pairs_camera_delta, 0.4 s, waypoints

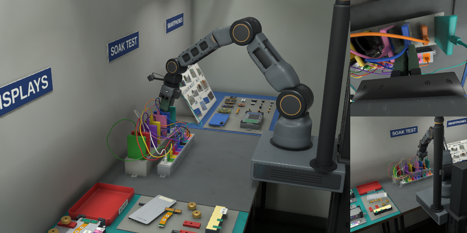R -44 -44 1960, -27 87 40, 31 -32 90, 5. Base. Camera 802, 0 -94 -34

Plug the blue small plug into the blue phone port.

position x=+2 y=+6 z=+1 rotation rx=+1.2 ry=-1.5 rz=+4.3 grip=-5
